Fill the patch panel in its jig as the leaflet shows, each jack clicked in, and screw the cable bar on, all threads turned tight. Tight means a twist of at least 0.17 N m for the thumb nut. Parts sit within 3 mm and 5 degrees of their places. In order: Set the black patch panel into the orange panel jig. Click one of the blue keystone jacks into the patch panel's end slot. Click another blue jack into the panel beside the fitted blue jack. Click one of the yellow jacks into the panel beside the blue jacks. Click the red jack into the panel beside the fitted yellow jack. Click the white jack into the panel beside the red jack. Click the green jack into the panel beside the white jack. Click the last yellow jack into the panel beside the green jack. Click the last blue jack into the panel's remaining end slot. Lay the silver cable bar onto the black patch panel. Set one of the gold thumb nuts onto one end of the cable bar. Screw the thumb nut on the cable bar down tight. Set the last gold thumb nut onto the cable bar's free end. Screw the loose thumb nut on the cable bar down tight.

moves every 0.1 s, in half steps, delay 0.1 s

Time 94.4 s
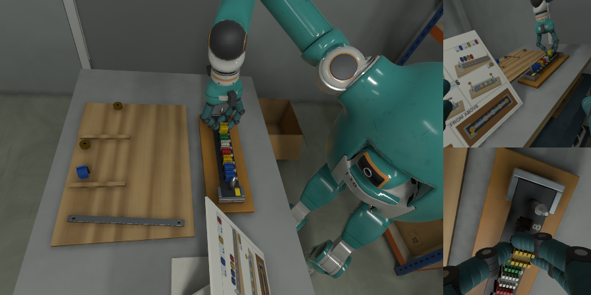C551 R519629370510599502588490547008t500486644i512503641m488520647e532561441 L595594262423520560563528572126t500575645i512426647m488426647e683641240

R498502501502498499500
R498506501
R498508501502498499500
R501508502
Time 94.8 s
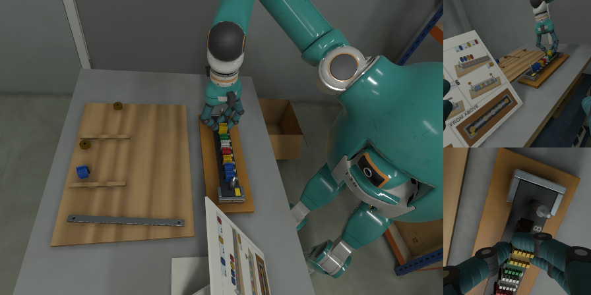C551 R519629370510599503587490548009t500485644i512503641m488519647e532562440 L595594262423520560563528572126t500575645i512426647m488426647e683641240

R501506502
R500506500
R500508500
R500510500
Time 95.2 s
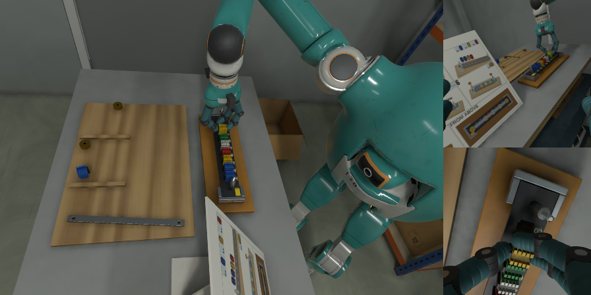C551 R519630370511599503587489548009t500485644i512503641m488519647e531562440 L595594262423520560563528572126t500575645i512426647m488426647e683641240

R500514500
R500518500
R500522500
R500524500
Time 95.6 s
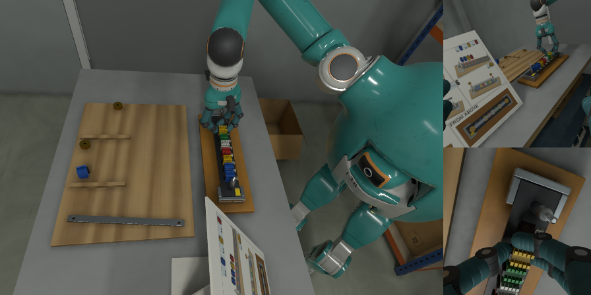C551 R519632370510599503587490548008t500486644i512503641m488519646e531562440 L595594262423520560563528572126t500575645i512426647m488426647e683641240

R498526501
R498524501t500514494i500499500m500482495
R498524501
hold
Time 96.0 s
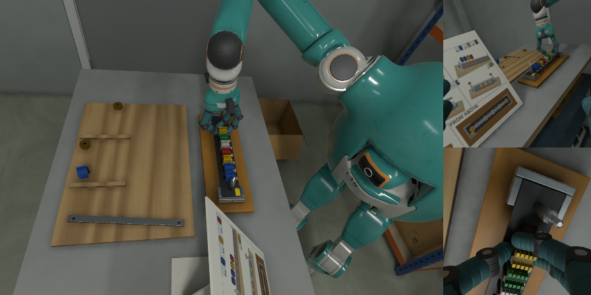C551 R519634370510599502587490548007t500488643i512503641m488521646e531563440 L595594262423520560563528572126t500575645i512426647m488426647e683641240

hold
R502518503
hold
R501512502
R500504500
R500500500
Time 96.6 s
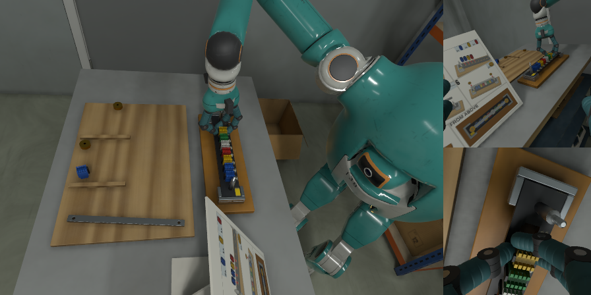C551 R519634370511599503587490548006t500489642i512502642m488522647e530563440 L595594262423520560563528572126t500575645i512426647m488426647e683641240

R501498502
hold
Rt500509496m500484495
R500502500t500503499m500495499
Rt500499500i500501500m500501500
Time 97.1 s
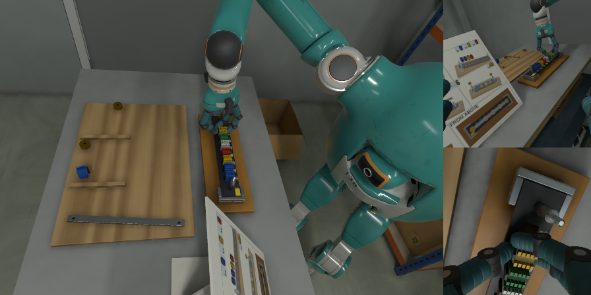C551 R519633370511599503587489548006t500489643i512502642m488522648e530563440 L595594262423520560563528572126t500575645i512426647m488426647e683641240

Rt500498500i500503500m500502500
Rt500497500i500504501m500503500
Rt500496500i500505501m500504500
Rt500492501i500513503m500504499
Rt500492502i500514504m500500499
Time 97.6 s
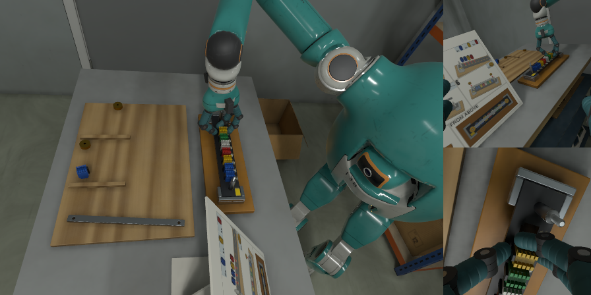C551 R519634370511599503587489548015t500485643i512506642m488526648e530563440 L595594262423520560563528572126t500575645i512426647m488426647e683641240

Ri500513503m500496499
Ri500508502
R500498500t500495501i500508501m500500499
R500488500
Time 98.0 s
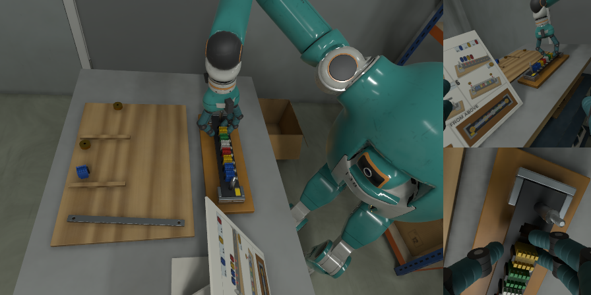C551 R519634370511599503587489548027t500478645i512520646m488524647e530563440 L595594262423520560563528572126t500575645i512426647m488426647e683641240

R498474501i500505501
R498462501t500498500m500501500
R496458498
R483470494t500499500
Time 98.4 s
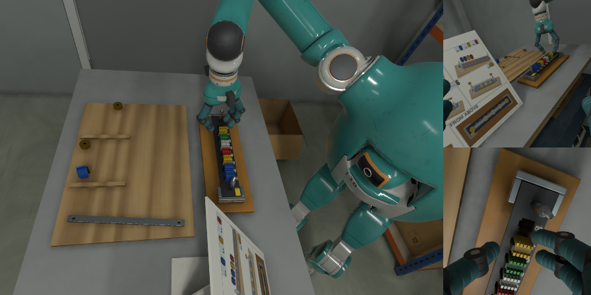C551 R519629370510599503587489548035t500474645i512525647m488526646e531562440 L595594262423520560563528572126t500575645i512426647m488426647e683641240

R463488489501502502500
R437498479499504503500
R413502470499504503500
R396502466500504504500e446558455
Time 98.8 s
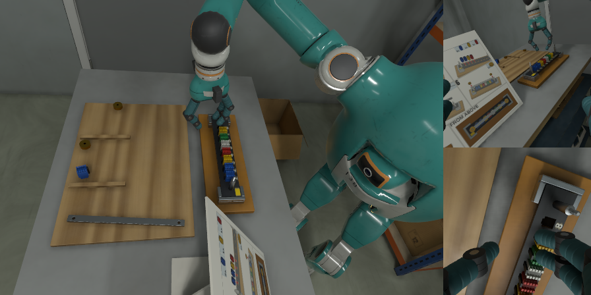C551 R511624367510600502588490547036t500473645i512526647m488526646e527566437 L595594262423520560563528572126t500575645i512426647m488426647e683641240

R390500462500506507500e449552444
R387500462500506507500
R388502463500506507500
R387500462500506507500
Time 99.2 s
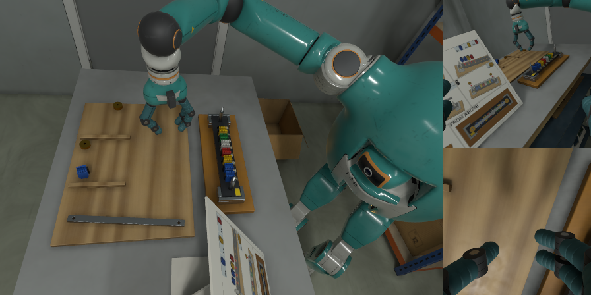C551 R485625359507600501590493543036t500473645i512526647m488526646e515578425 L595594262423520560563528572126t500575645i512426647m488426647e683641240

R387498462500506507500
R387498462501504509500
R388500463501504509500e479500397
R403498469500504507500e489486402
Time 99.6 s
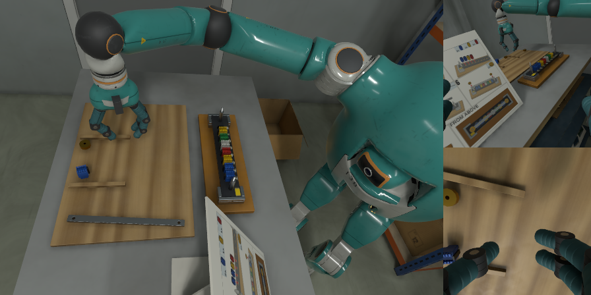C551 R460625351504600500592496539036t500473645i512526647m488526646e508586406 L595594262423521560563528572126t500575645i512426647m488426647e683641240

R418494474500504507500e496480403
R439502483500504507500e501488423
R462514490501502506500
R481518495
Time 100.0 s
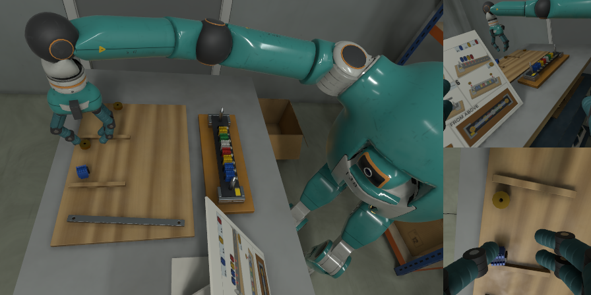C551 R445626346502600500593498536036t500473645i512526647m488526646e507583385 L595594262423520560563528572126t500575645i512426647m488426647e683641240

R492518498
R497514499
hold
hold
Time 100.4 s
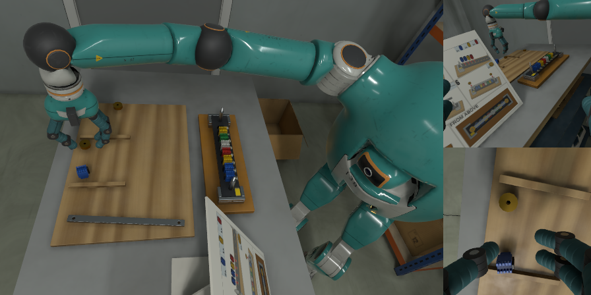C551 R444629345500600500593500536036t500473645i512526647m488526646e507584383 L595594262423520560563528572126t500575645i512426647m488426647e683641240

hold
B501501501
B507505507
R500500500 B514509514
B514510515
B508506508
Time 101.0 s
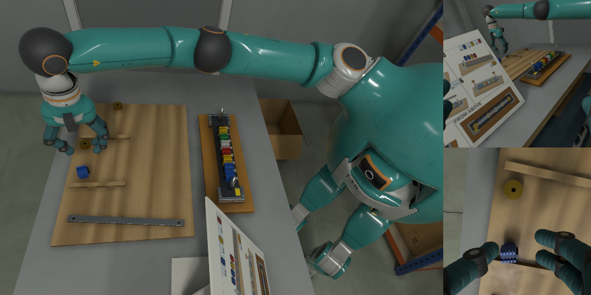C551 R443629339500600500592500538036t500473645i512526647m488526646e505584377 L596594258421521558562528573126t500575645i512426647m488426647e685641237

hold
hold
hold
hold
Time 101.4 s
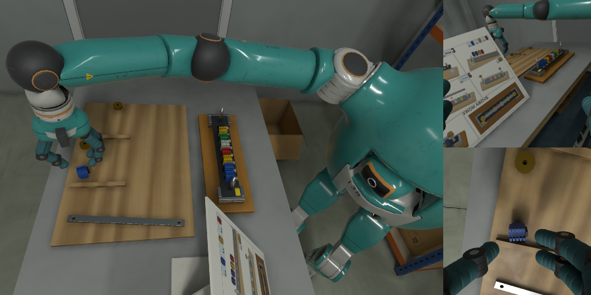C551 R443629333500600500592500539036t500473645i512526647m488526646e505584372 L597594255421521557561528574126t500575645i512426647m488426647e686641235

hold
hold
hold
hold
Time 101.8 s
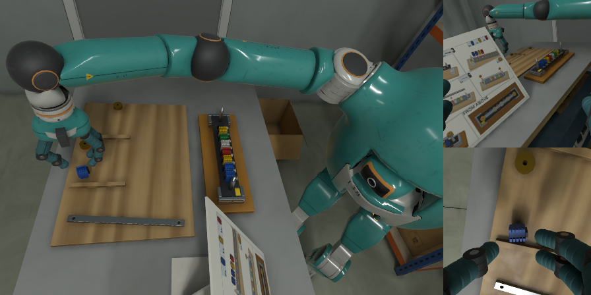C551 R443629333500600500592500539036t500473645i512526647m488526646e505584372 L597594254421520557561528574126t500575645i512426647m488426647e686641236

R500502500
R500510500
R498518501
R498518501
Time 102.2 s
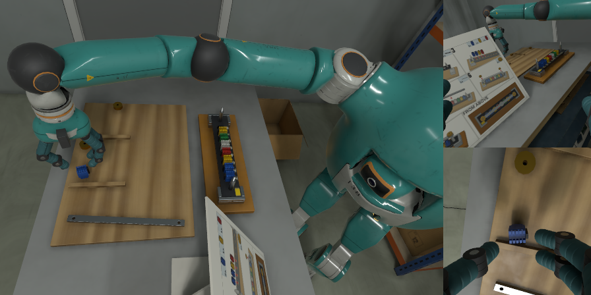C551 R443631333500600500592500539036t500473645i512526647m488526646e505585373 L597594254421520557561528574126t500575645i512426647m488426647e686641236

R500512500
R500514500
R500520500t500504500i500495500m500496500
R500524500t500511500i500489500m500488500
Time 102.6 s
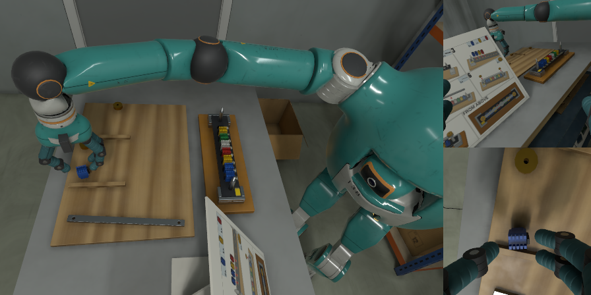C551 R443633333500600500592500539036t500473645i512526647m488526646e505586373 L597594254421520557561528574126t500575645i512426647m488426647e686641236

R500520500t500503499i500497499m500498499
R500512500t500502500i500497500m500498500
Rt500502500i500498500m500498500
Rt500506499i500494499m500495500
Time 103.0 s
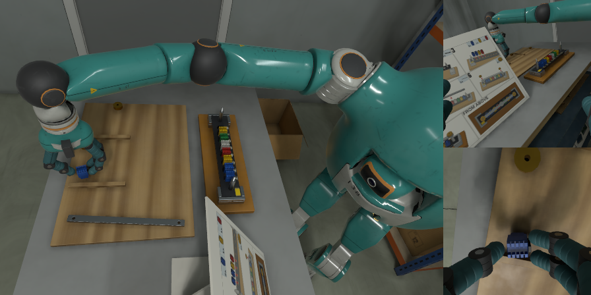C551 R443638333500600500592500539025t500479645i512520647m488521646e504588374 L597594254421520557561528574126t500575645i512426647m488426647e686641236

Rt500502500i500497500m500498500
Rt500501500i500499500m500499500
Rt500504499i500497499m500497499
Rt500509497i500493498m500493498
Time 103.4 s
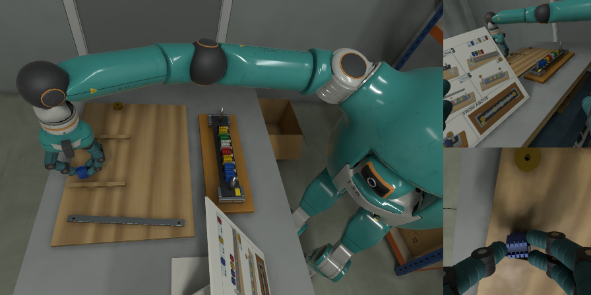C551 R443638333500600500592500539019t500481645i512517647m488518646e504588374 L597594254421520557561528574126t500575645i512426647m488426647e686641236

Rt500512495i500490496m500491497
R500496500
R500484500t500511496i500490497
R500468500m500492497
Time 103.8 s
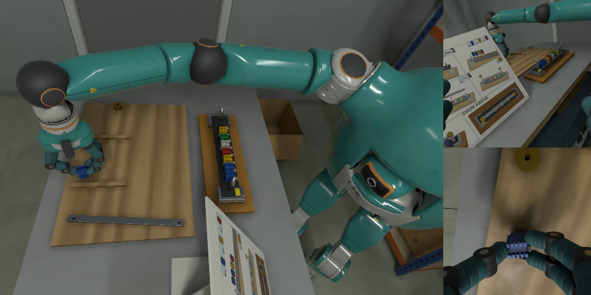C551 R443637333500600500592500539015t500484644i512516646m488516646e504588374 L597594254421520557561528574126t500575645i512426647m488426647e686641236

R504446502500496500500
R513430506500488500500
R533434518502468499500
R554450529501446497500
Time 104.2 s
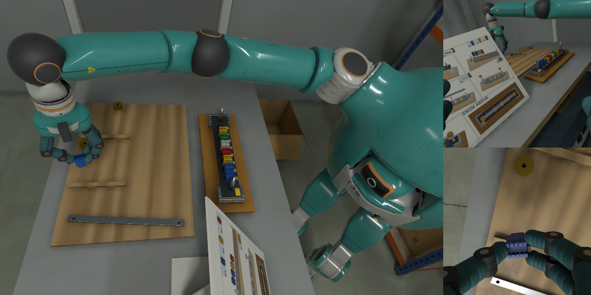C551 R445625334500600500589500546015t500483645i512515646m488516646e505583374 L597594254421520557561528574126t500575645i512426647m488426647e686641236

R569474538501428497500
R579494544501416497500
R587502546502408496500
R591502549502404496500
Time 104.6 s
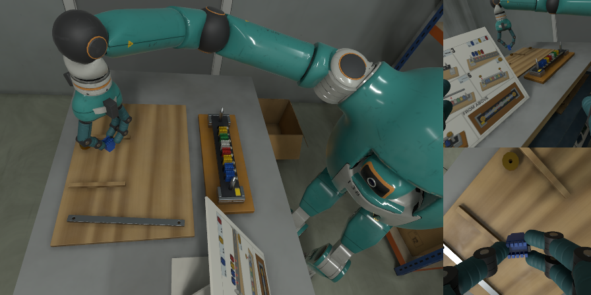C551 R460619342500600501551500586015t500483645i512515646m488516646e506581394 L597594254421520557561528574126t500575645i512426647m488426647e686641236

R591502549502404496500
R591502549501404497500
R591502549500404496500
R591502549502404496500
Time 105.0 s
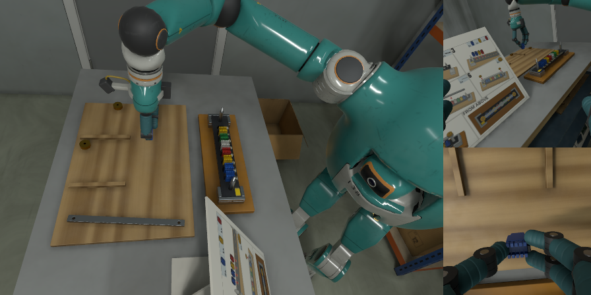C551 R480619353498600502482498598015t500483645i512515646m488516646e513576415 L597594254421520557561528574126t500575645i512426647m488426647e686641236

R591500549501406497500
R591500549501406497500
R591500549501404497500e575446560
R591500549501404497500e580454557
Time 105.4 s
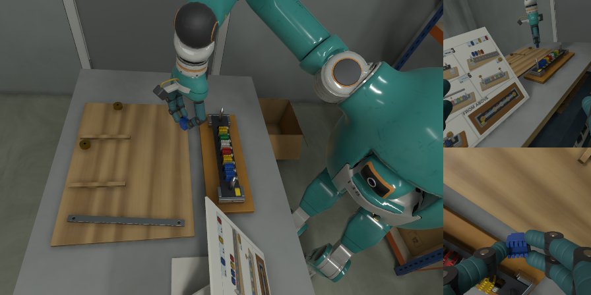C551 R499619363497600502422496563015t500483645i512515646m488516646e526564430 L597594254421520557561528574126t500575645i512426647m488426647e686641236

R587500546499408498500e582464554
R581502543500416500500e578476547
R560502532500436500500
R538506522499456498500
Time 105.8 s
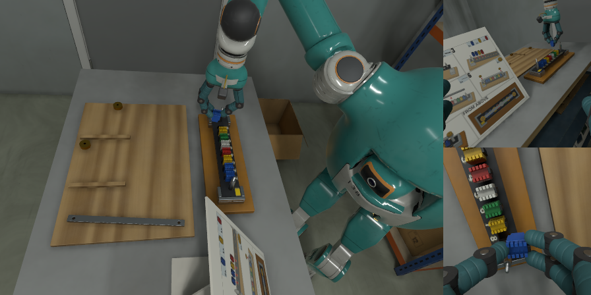C551 R516620372496600501400496509015t500483645i512515646m488516646e544556442 L597594254421520557561528574126t500575645i512426647m488426647e686641236

R518520510501478497500
R506534503
R502534499
R500526500500500500500
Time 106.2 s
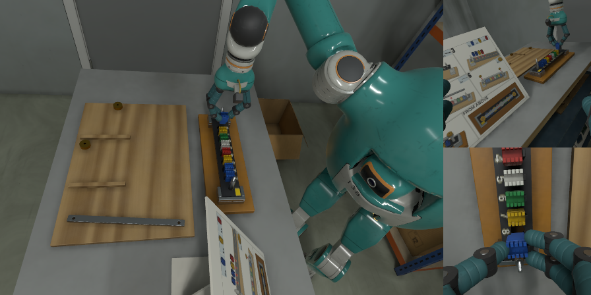C551 R521625375497600500401497488015t500483645i512515646m488516646e548555444 L597594254421520557561528574126t500575645i512426647m488426647e686641236

R500514500
hold
hold
hold
R497504502497506490500
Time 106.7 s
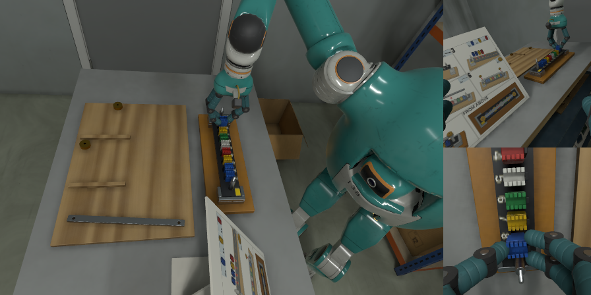C551 R521627375497600500401497488015t500483645i512515646m488516646e548555444 L597594254421520557561528574126t500575645i512426647m488426647e686641235

R492508502494510482500
R494510501496508489500
R498508501i500490496m500493498
R502506499
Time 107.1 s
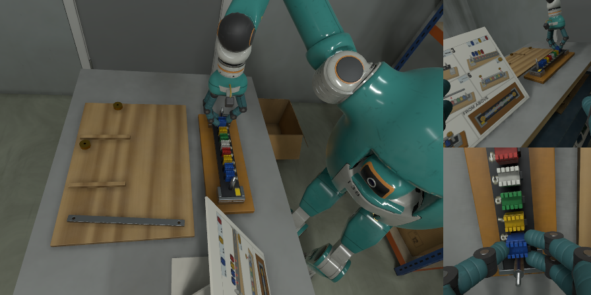C551 R520629375504600497400504493015t500483645i512515646m488516646e547555444 L597594254421520557561528574126t500575645i512426647m488426647e686641236

R502506499
R500508500
R500512500
R500516500
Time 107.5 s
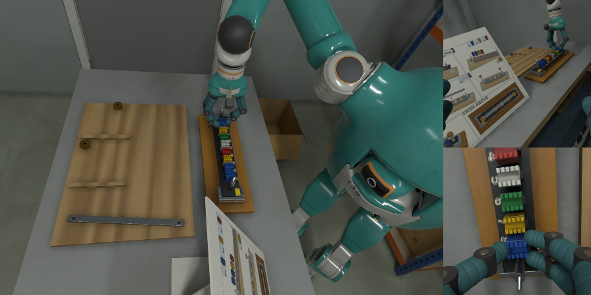C551 R520630375504600497400504494015t500483645i512515646m488515646e547555443 L597594254421520557561528574126t500575645i512426647m488426647e686641236

R498518501
R498520501
R497520499
R497518499501500497500t500513495i500492498m500496499
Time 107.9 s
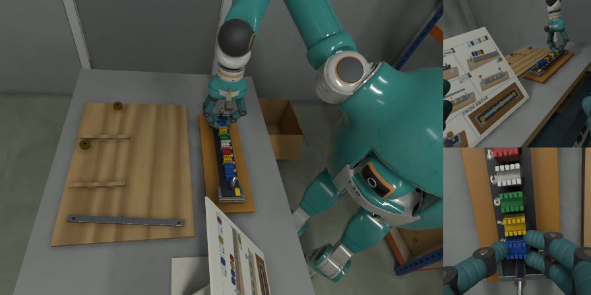C551 R521632375504600497400504494015t500482645i512514645m488514645e547555443 L597594254421520557561528574126t500575645i512426647m488426647e686641236

hold
Rt500512496m500493498
hold
R498512501
R498506501
R500500500t500509497i500494498m500495498
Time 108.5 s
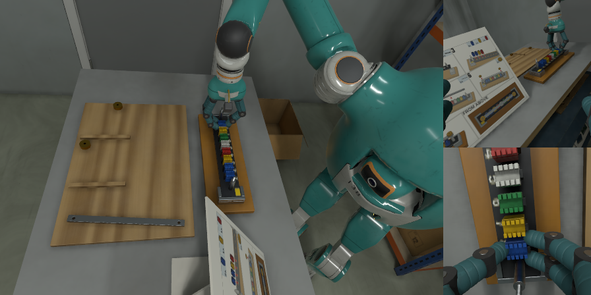C551 R520632375505600497400505494015t500483644i512515645m488515645e546555443 L597594254421520557561528574126t500575645i512426647m488426647e686641236

R500500500t500503499i500498499m500498499
Rt500499500i500501500m500501500
Rt500498500i500502500m500502500
Rt500497500i500503500m500503500
Rt500497500m500503500
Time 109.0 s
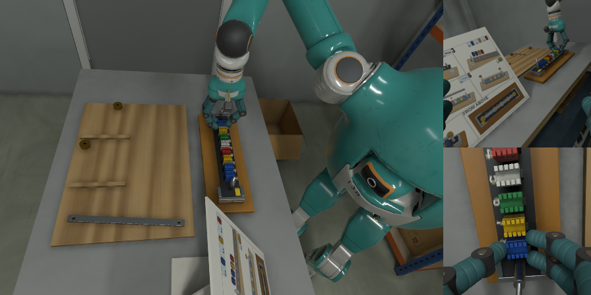C551 R520632375505600497400505494019t500481645i512517646m488517646e546555443 L597594254421520557561528574126t500575645i512426647m488426647e686641235

Rt500497500i500502500
Ri500503500m500502500
R500498500
R500490500m500502501
R497480499t500500501i500501501
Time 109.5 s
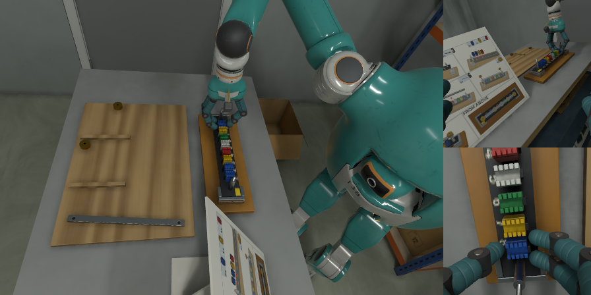C551 R520632375505600497400505494025t500478645i512520646m488520646e546555443 L597594254421520557561528574126t500575645i512426647m488426647e686641235

R495474499499500503500
R493476500501500506500
R483488498503500512500
R473500497503500517500t500499500
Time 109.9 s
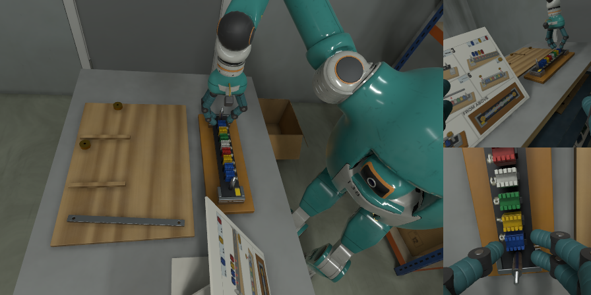C551 R520628375504600497400504494026t500478646i512521647m488521647e547555443 L597594254421520557561528574126t500575645i512426647m488426647e686641235

R475504496503500517500
R483504498503500512500
R493508500
R500512500e494506501
